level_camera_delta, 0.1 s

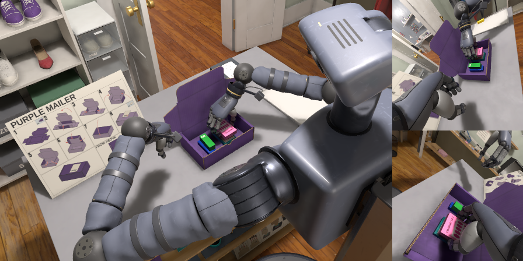R 30 929 875, 1 100 0, -82 0 -58, 50, tips 14 14 124, 21 78 125, 4 79 125, -12 79 122, -28 90 109. L -166 815 692, 0 100 0, -25 0 -97, 29, tips 15 -25 125, 21 -69 125, 4 -68 125, -12 -69 122, -28 -71 110. Base. Camera 988, -6 73 68, 100 8 0

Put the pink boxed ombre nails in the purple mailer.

R501520499500500501485t499518497i500491499m500494499r500497500l500500500 L501499500500500500501t500500500i500500500m500500500r500500500 B500500500
